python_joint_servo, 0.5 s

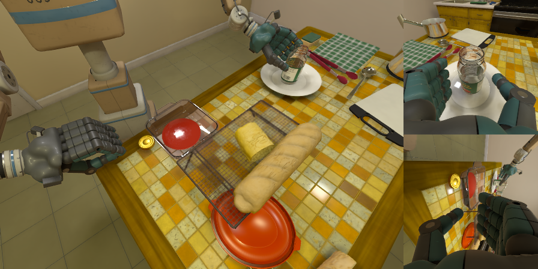R joints 45 3 54 68 -98 -87, 564 57 144, -24 83 -51, -15 48 86, 34, tips 0 -32 180, 43 28 184, 14 28 184, -14 28 184, -43 28 184. L joints -44 75 99 -26 -37 -147, 314 796 111, 63 64 -44, 71 -70 0, 106, tips 0 67 180, 43 -64 184, 14 -64 184, -14 -64 184, -43 -64 184. Torso joints 583. Camera 911 241 588, -56 14 -81, 30 95 -4
right.servo_j([0.793, 0.059, 0.948, 1.180, -1.716, -1.522])
right.gripper.move(0.034)
right.move_thumb(0.000, -0.032, 0.180)
right.move_index(0.043, 0.028, 0.184)
right.move_middle(0.014, 0.028, 0.184)
right.move_ring(-0.014, 0.028, 0.184)
right.move_little(-0.043, 0.028, 0.184)
left.servo_j([-0.762, 1.313, 1.724, -0.454, -0.642, -2.565])
left.gripper.move(0.106)
left.move_thumb(0.000, 0.067, 0.180)
left.move_index(0.043, -0.064, 0.184)
left.move_middle(0.014, -0.064, 0.184)
left.move_ring(-0.014, -0.064, 0.184)
left.move_little(-0.043, -0.064, 0.184)
torso.move(0.583)

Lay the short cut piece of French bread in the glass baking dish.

right.servo_j([0.794, 0.058, 0.946, 1.178, -1.715, -1.521])
right.move_middle(0.014, 0.028, 0.183)
right.move_ring(-0.014, 0.028, 0.183)
right.move_little(-0.043, 0.028, 0.183)
left.servo_j([-0.979, 1.401, 1.953, -0.791, -0.763, -2.230])
